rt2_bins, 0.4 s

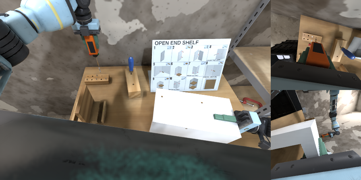R 346 -277 161, 4 100 0, 0 0 100, 18. L 611 309 260, 0 1 -100, 18 -98 -1, 42. Base. Head 9 53. Camera 96 11 626, 59 9 -80, 15 -99 0

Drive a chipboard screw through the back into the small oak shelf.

0 128 128 128 128 128 128 254 111 96 147 128 128 112 181 128 128 128 128 128
